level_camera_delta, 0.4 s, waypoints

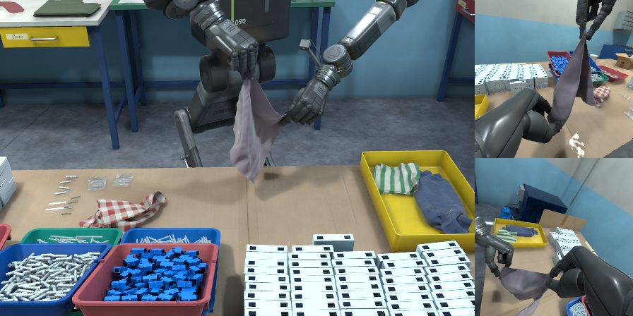R 18 458 1088, 16 98 9, 77 -7 -63, 0, tips 16 40 125, 19 53 126, 7 45 63, -10 43 56, -22 41 51. L 117 625 1174, -68 73 -6, 5 13 99, 0, tips 16 -39 124, 17 -53 125, 6 -45 63, -10 -43 56, -22 -42 51. Base. Camera 808, -1 53 85, 100 1 0

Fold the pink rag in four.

R500515485499492501500t501517494i501485494m500500500r500500500l500500500 L500485515502478485500t501489496i502510496m500500500r500500500l501501501 B500500500
